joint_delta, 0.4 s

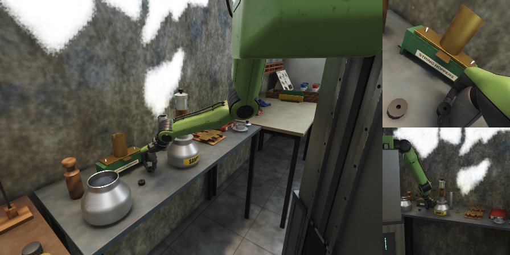R joints -8 26 79 -41 46, 411 -404 27, 2 0 -100, 82 -57 1, 11, tips 14 29 124, 15 65 125, 6 45 63, -10 43 55. Torso joints 917. Base. Camera 170 320 480, 8 -94 -34, -100 -7 -2

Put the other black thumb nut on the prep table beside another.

R508494474522488489t500501500i500499500m500500500r500500500 B500500500
